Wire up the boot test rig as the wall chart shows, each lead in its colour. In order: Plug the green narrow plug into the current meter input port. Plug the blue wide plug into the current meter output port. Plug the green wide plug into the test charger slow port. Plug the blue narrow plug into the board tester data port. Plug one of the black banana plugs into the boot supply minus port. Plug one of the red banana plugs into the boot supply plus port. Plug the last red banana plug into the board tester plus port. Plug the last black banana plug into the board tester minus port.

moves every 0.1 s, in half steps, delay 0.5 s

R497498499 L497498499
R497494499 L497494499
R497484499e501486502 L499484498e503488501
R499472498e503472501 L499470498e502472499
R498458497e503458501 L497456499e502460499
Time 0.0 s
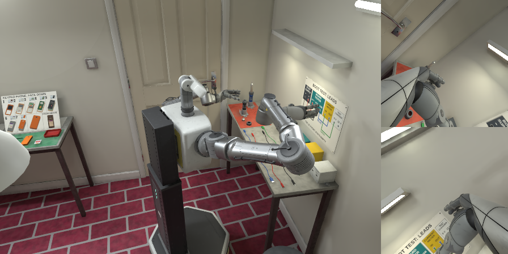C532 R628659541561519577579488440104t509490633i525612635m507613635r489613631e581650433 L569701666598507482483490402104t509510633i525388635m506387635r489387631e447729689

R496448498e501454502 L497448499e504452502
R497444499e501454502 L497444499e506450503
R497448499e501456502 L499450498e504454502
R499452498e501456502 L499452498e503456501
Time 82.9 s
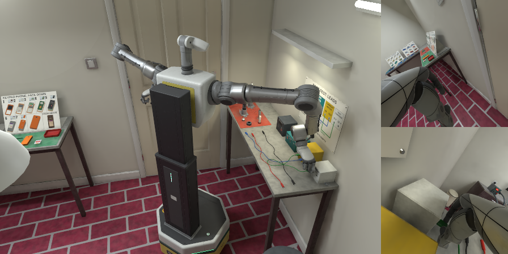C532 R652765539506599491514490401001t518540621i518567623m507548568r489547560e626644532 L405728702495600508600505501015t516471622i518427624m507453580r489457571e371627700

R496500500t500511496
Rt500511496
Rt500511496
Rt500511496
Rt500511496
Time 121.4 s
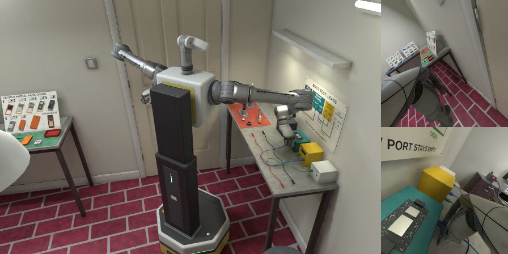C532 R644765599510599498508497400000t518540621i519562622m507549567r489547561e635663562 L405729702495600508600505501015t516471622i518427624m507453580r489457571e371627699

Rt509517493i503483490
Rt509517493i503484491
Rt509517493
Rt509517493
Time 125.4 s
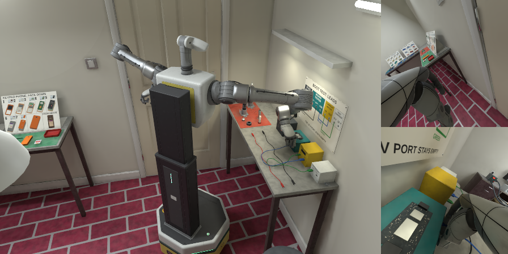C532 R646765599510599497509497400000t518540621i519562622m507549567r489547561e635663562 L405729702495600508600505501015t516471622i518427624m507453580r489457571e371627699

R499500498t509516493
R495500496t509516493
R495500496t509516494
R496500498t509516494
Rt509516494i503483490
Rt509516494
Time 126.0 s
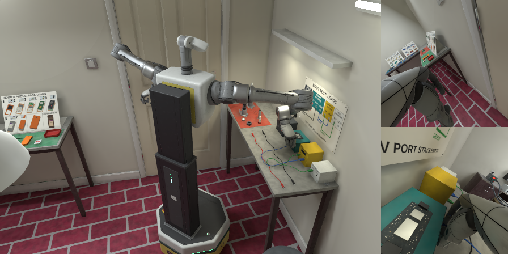C532 R646765599510599497508497400000t518540621i519562622m507549567r489547561e635663562 L405729702495600508600505501015t516471622i518427624m507453580r489457571e371627699

Rt509516494
R502500499t509516494i501481488
R505500502t507511496i499484491
Rt502503499i500496498
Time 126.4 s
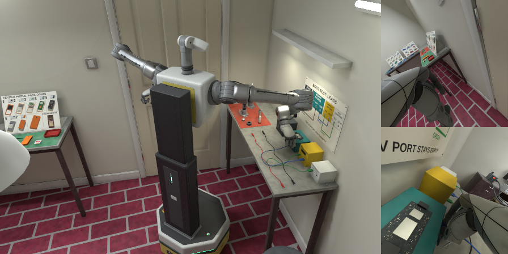C532 R646765599510599498509497400000t518540621i519562622m507549567r489547561e635663562 L405729702495600508600505501015t516471622i518427624m507453580r489457571e371627699

Rt500500499i502500501
Rt500500499i502501500
Rt500499500
Ri501501499
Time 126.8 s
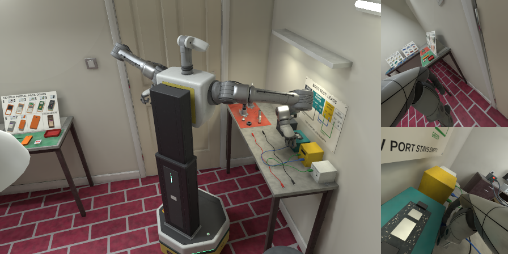C532 R646765599510599498508497400000t518540621i522562622m507549567r489547561e635663562 L405729702495600508600505501015t516471622i518427624m507453580r489457571e370627699

Rt500497501i501503500
R499498498t499494501i499506501m500499504r500498503
Rt499493501i498506501m500499506r500497507
Ri496503501m500499506r500497507
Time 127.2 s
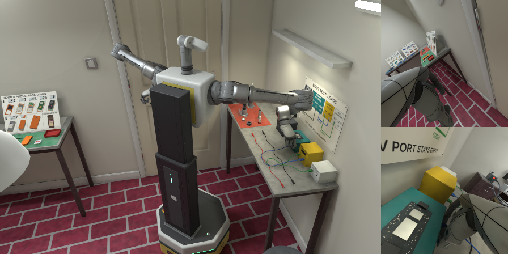C532 R646765599510599498508497400002t518538621i522564623m507549567r489547561e635663562 L405729702495600508600505501015t516471622i518427624m507453580r489457571e370627699

R497494499m500500507r500499506
R492480498i497500500m500500506r500500504
R485466502500496500500m500500506r500500503
R470460517500482500500t500503500i499497499m500500502r500500501
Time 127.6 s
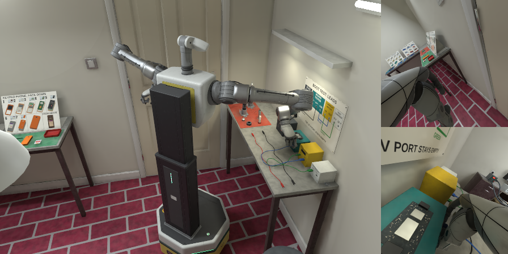C532 R647765599510599498508497400006t517536621i523567623m507548568r489546561e635663562 L405729702495600508600505501015t516471622i518427624m507453580r489457571e370627699

R455462535498464501500t500501500i500499500m500500502r500500501
R447472548496452500500t500502500i500497499m500500501
R446482556496444500500t500500501i500500501
R448490559497442502500e503504554
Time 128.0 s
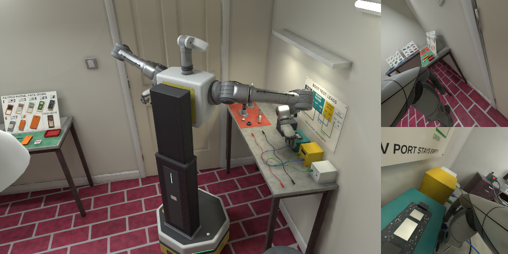C532 R646764599510599498509497400012t516531622i519570624m507547577r489544569e635662561 L405729702495600508600505501015t516471622i518427624m507453580r489457571e370627699

R448494559497442502500i500501500e503504554
R453498559498442501500e500508553
R456504560498442501500t500500499e498510554
R463512560497442502500
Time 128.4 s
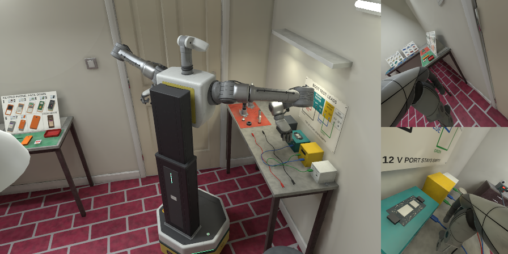C532 R638756606510599499531496405010t517532622i518569623m507547580r489544571e635659564 L405729702495600508600505501015t516471622i518427624m507453580r489457571e371627699

R467520563497442502500
R472526564498442501500
R476530564498442501500
R478532563498444501500
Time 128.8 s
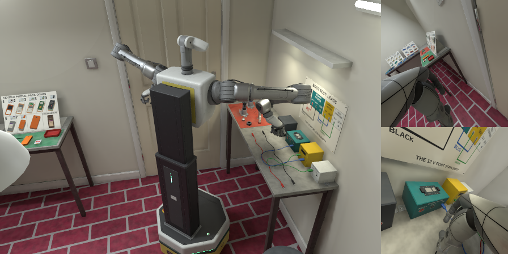C532 R628755618509600501567494426010t517532623i518570624m507547580r489544571e636660574 L405729702495600508600505501015t516471622i518427624m507453580r489457571e371627699

R481532557498450501500
R486524545501460502500
R492518530501472502500
R496508514501486502500
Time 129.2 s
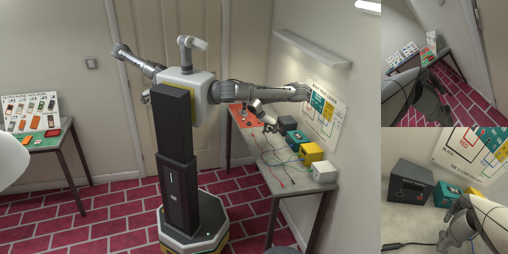C532 R621759632507600501592494461010t517532622i518570623m507547580r489544571e635663585 L405729702495600508600505501015t516471622i518427624m507453580r489457571e371627699

hold
hold
R499500498
R500508509502500499500
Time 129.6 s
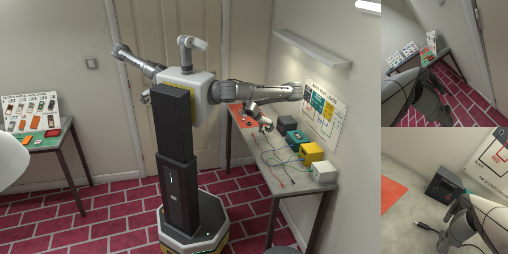C532 R617766644506600502600494496010t517532622i518570623m507547580r489544571e633665593 L405729702495600508600505501015t516471622i518427624m507453580r489457571e371627699

R501516518
R500524521
R501528518
R500526512
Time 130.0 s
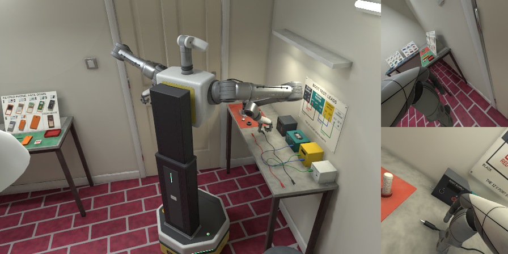C532 R616767646505600502600495502010t517532622i518570623m507547580r489544571e633665594 L405729702495600508600505501015t516471622i518427624m507453580r489457571e371627699

R499520503
R499512498
Ri500499500
Rt500503501i500496500
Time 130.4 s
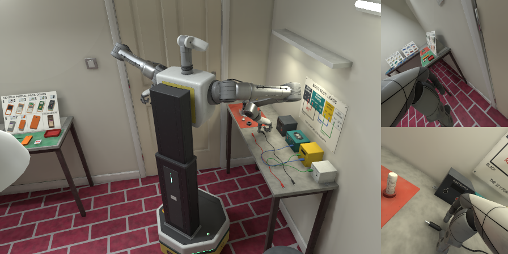C532 R616770650505600503600495502010t517532622i518570623m507547580r489544571e632668596 L405729702495600508600505501015t516471622i518427624m507453580r489457571e371627699

Ri500496501
hold
Rt500503501i500496501
Rt500503501i500495500
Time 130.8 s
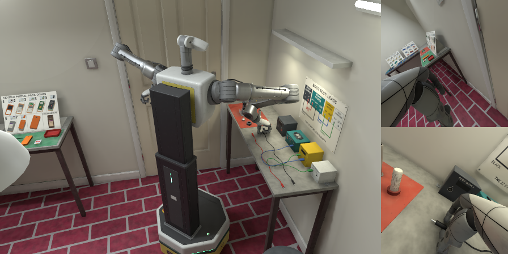C532 R616774651506600503600494502010t517533621i518570623m507547580r489544571e631671598 L405729702495600508600505501015t516471622i518427624m507453580r489457571e371626699

Rt501503501
Rt501504500i501495500
Ri501495500
Rt501504500
Rt500503501
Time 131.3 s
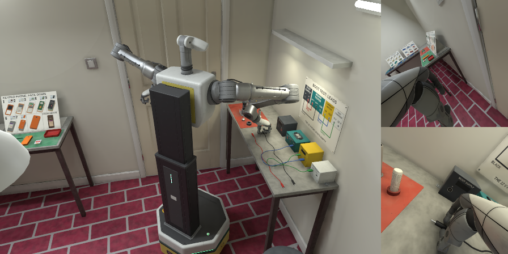C532 R616774651506600503600494502007t517535622i518568624m507547580r489544571e631671598 L405729702495600508600505501015t516471622i518427624m507453580r489457571e371627700

Rt500503501i500496501
Rt500499501
Rt500501500i500499500
Rt500503499i501496498m500500498r500500499
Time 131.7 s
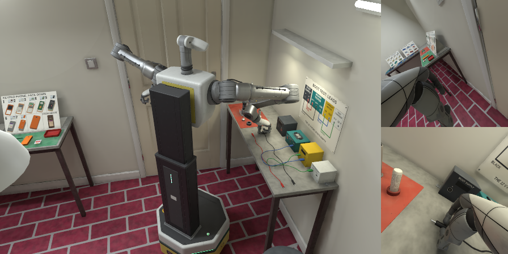C532 R616774651506600503600494502002t518538622i519565623m507547580r489544571e631671598 L405729702495600508600505501015t516471622i518427624m507453580r489457571e371627700

Rt500507498i501493497m500500496r500500497
Rt500507498
Rt500506498m500500497r500500497
Rt500506498m500500497r500500497
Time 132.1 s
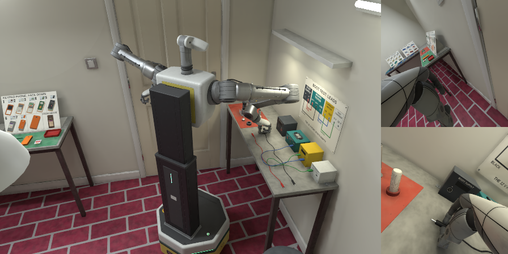C532 R616774651506600503600494502000t518540622i519564624m507547580r489544571e631671598 L405729702495600508600505501015t516471622i518427624m507453580r489457571e371627700

Rt500506498m500500497r500500497
hold
Rt500508498i501492497m500500497r500501497
Rt501514494i503486493m500500497
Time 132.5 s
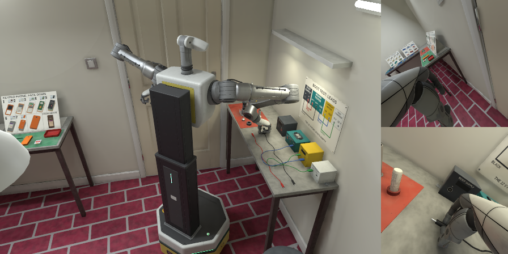C532 R616774651506600503600494502000t518541621i519563623m507547577r489544569e631671598 L405729702495600508600505501015t516471622i518427624m507453580r489457571e371627700

Rt502518492i504482490m500500497r500501497
Rt501518492m500500497r500501498
R500504496t501517493m500501498r500501498
R500494496t501517493m500501498r500501498
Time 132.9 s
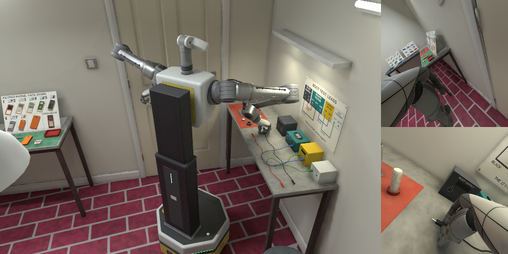C532 R616774651506600503600494502000t518541621i519563622m507547573r489544565e631671598 L405729702495600508600505501015t516471622i518427624m507453580r489457571e371627699

R500484496t501517493r500501499
R499472498500504500500t501518493i503483492
R497466499500512500500t501518492
R497466502500526500500t501518492i503483491
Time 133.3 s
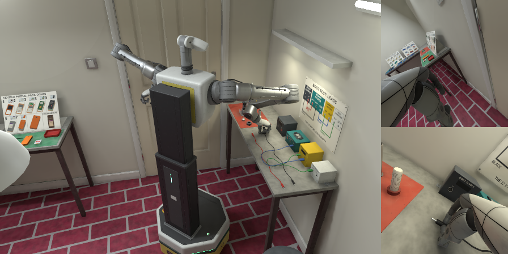C532 R616774651506600503600494502000t518542620i519562622m507547569r489545562e631671598 L405729702495600508600505501015t516471622i518427624m507453580r489457571e371627699

R497468502500538500500t501517492
R495472503500544500500t502517492
R493476504500548500500t502517492
R496478505500548500500t501517492
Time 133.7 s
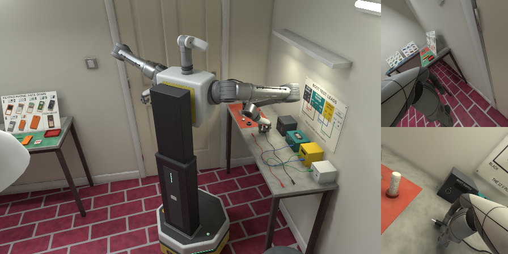C532 R616770651506600503600494500000t518543621i521562623m507548568r489546561e631669598 L405729702495600508600505501015t516471622i518427624m507453580r489457571e371627699

R496478505500548500500t501517492
R498480504500548500500t502517492e491502526
R499484503500550500500t502517492e492492530
R503488505500550500500t502517492e492488530
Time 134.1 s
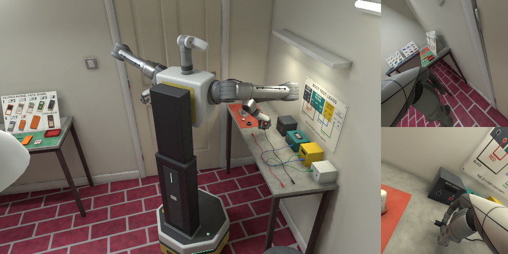C532 R615764652506600502596495473000t519543621i521562623m507548568r489546561e631669600 L405729702495600508600505501015t516471622i518427624m507453580r489457571e371627699

R507492505500548500500t502517492e491492528
R512498505500548500500t502517492e491492526
R515502506501548502500t502517492e491492526
R517504506501548502500e492502518
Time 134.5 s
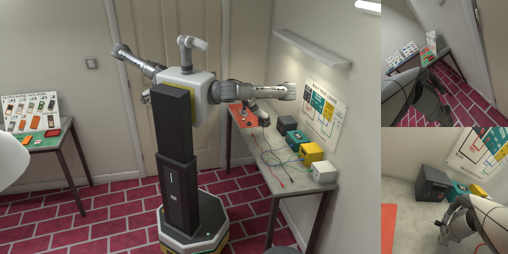C532 R614760653506600500581495441000t519543621i521562623m507548568r489546561e629670605 L405729702495600508600505501015t516471622i518427624m507453580r489457571e371627699

R518508508500548500500
R523512508500548500500
R527514508503546501500
R535514505503538501500
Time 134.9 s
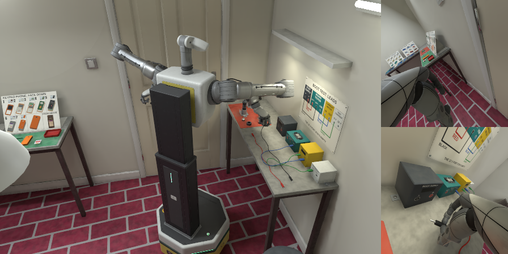C532 R616759655506600498555495417000t519543621i521562623m507548568r489546561e627668610 L405729702495600508600505501015t516471622i518427624m507453580r489457571e371627699

R540514505502528499500
R539510503
R534506504502504499500
R521502500
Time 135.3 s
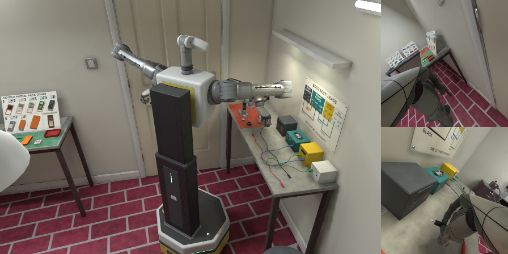C532 R620761657505600495522494403000t519543621i521562623m507548568r489546561e626671613 L405729702495600508600505501015t516471622i518427624m507453580r489457571e370627699

hold
hold
hold
R500500500500504500500
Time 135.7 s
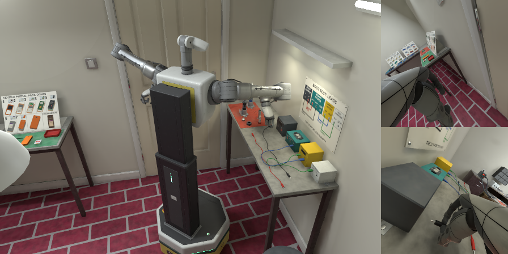C532 R628764658504600495506495400000t519543621i521562623m507548568r489546561e625674614 L405729702495600508600505501015t516471622i518427624m507453580r489457571e370627699

R501500502499508503500
R503500501500514504500
R503500501500516504500
R503502501499516503500
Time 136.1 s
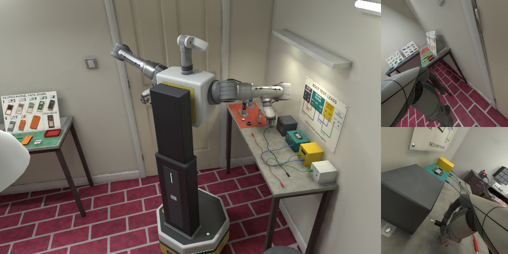C532 R630764658504600496506495400000t519543621i521562623m507548568r489546561e625674614 L405729702495600508600505501015t516471622i518427624m507453580r489457571e370627699

R500502500499512503500
hold
hold
hold
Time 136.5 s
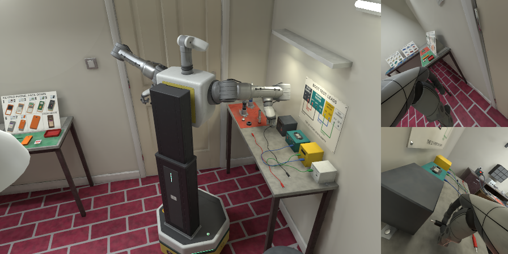C532 R630764659502600495498495400000t519543621i521562623m507548568r489546561e624675614 L405729702495600508600505501015t516471622i518427624m507453580r489457571e370627699

R503498498
R508498498
R509498500
R509498500
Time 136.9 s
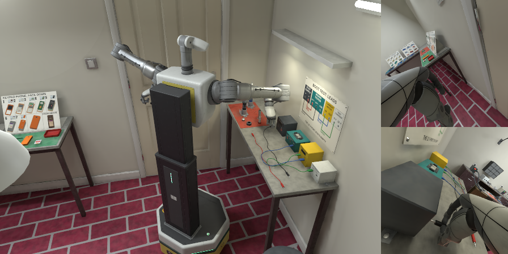C532 R630765659500600495492495401000t519543621i521562623m507548568r489546561e623677615 L405729702495600508600505501015t516471622i518427624m507453580r489457571e370627699

R508498498
R505498497t504517492
R506498499
R508498498
R508500498t505517492
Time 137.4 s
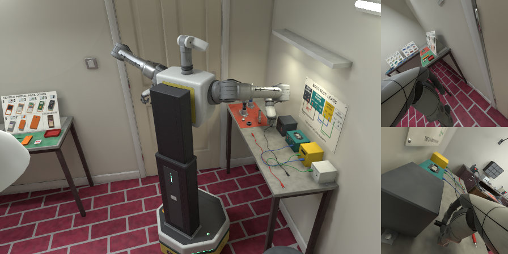C532 R631765659500600495492495400000t519543621i521562623m507548568r489546561e623676615 L405729702495600508600505501015t516471622i518427624m507453580r489457571e370627699

R509500500t505517492
R509498500t505517492
R511498499t505517492
R511500499500500500500t505517492
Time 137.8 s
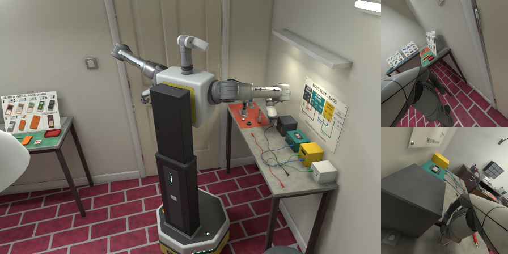C532 R633765660500600495492495400000t519543621i521562623m507548568r489546561e623676615 L405729702495600508600505501015t516471622i518427624m507453580r489457571e370627699

R513500499t505517492
R512500500t505517492
R512498500t506517492
R513500499t506517492
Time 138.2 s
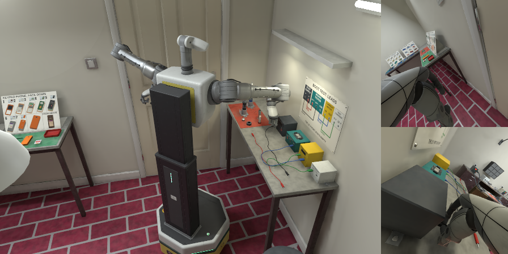C532 R634765660500600495492495400000t519543621i521562623m507548568r489546561e623676616 L405729702495600508600505501015t516471622i518427624m507453580r489457571e370627699

R513500499t506517492
R513502499t506517492
R514502497t506517492
R514500497t506517492
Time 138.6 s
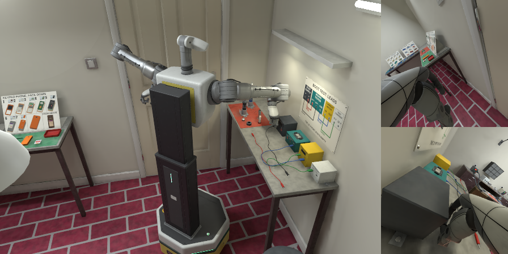C532 R636765660500600494492494401000t519543621i521562623m507548568r489546561e622677617 L405729702495600508600505501015t516471622i518427624m507453580r489457571e370627699

Rt506517492
R510498497t506517492
R511498499t506517492
Rt506517492
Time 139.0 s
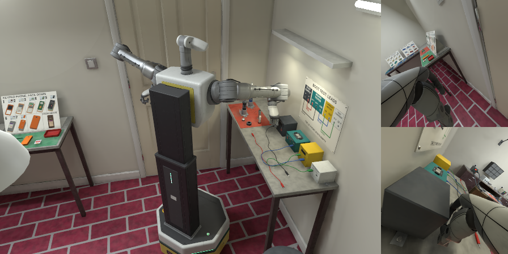C532 R636765660500600494492494401000t519543621i521563623m507548568r489546561e622677617 L405729702495600508600505501015t516471622i518427624m507453580r489457571e371627699

Rt506517492i502482489
R510500497t506517492
Rt506517492
Rt506517491i503483490
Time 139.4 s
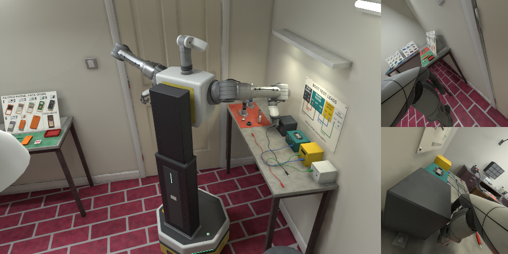C532 R637765660501600494492495400000t519543621i521562623m507548568r489546561e622677617 L405729702495600508600505501015t516471622i518427624m507453580r489457571e371627700

R508500498t506517491
R502500496t506517492i502482490
R497500495t506517492i497481489
R496500498t506517491i496481488
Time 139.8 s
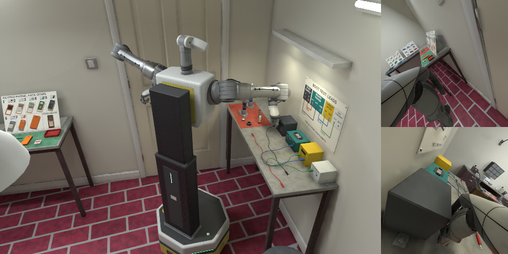C532 R637764660500600494492494400000t519543621i519563623m507548568r489546561e622677617 L405729702495600508600505501015t516471622i518427624m507453580r489457571e371627699

Rt507517491i499482489
R495500496t507518491i501483491
Rt507518491
Rt507518491
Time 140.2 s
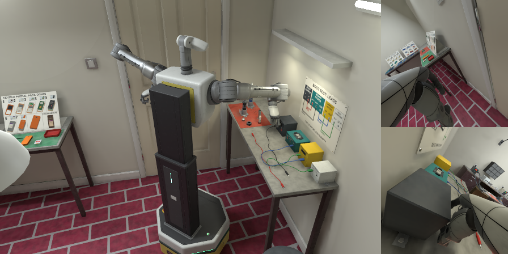C532 R637764660501600494492494401000t519544621i527561622m507548568r489546561e622676617 L405729702495600508600505501015t516471622i518427624m507453580r489457571e371627700

Rt507518491i499483489
Rt508518491i499482489
Rt508518491i499483489
R496500498t508519491i501484491
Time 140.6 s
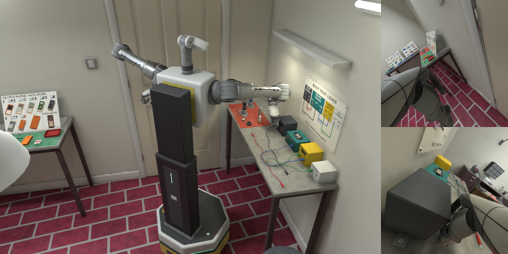C532 R637764660500600494492495400000t518543621i521562623m507548568r489546561e623676617 L405729702495600508600505501015t516471622i518427624m507453580r489457571e371627699

Rt508519491i503485492
Rt508519491i501484491
Rt508518491i498482489
Rt508518491i497481488
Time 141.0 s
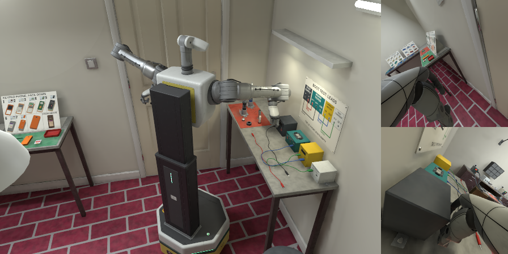C532 R637764660500600494492495400000t518542621i521561623m507548568r489546561e623676617 L405729702495600508600505501015t516471622i518427624m507453580r489457571e370627699

Rt509518491
Rt509518490i500483489
Rt509519490i501484490
Rt510519490
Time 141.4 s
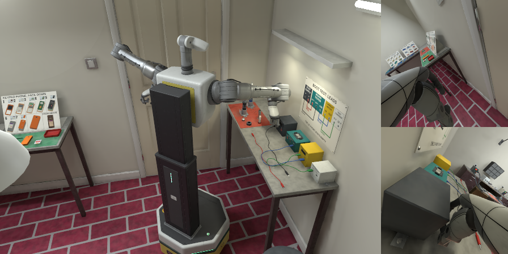C532 R636765660500600494492495401000t519543621i526561623m507548568r489546561e623676616 L405729702495600508600505501015t516471622i518427624m507453580r489457571e370627699

R502500499t510518491i501483490
R506500499t505510496i497489494
Rt500501500i499499500
Rt500500499i503500500
